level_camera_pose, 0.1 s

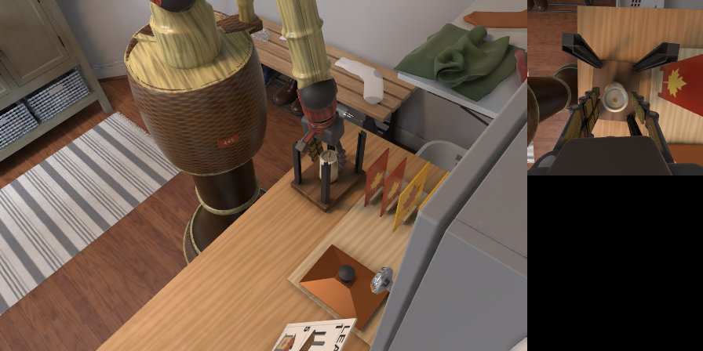R 89 846 722, 12 98 15, 78 0 -63, 62. Camera 956, -8 78 62, 99 10 0
R522711431512598515578500437062

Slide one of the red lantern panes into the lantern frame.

R522704430
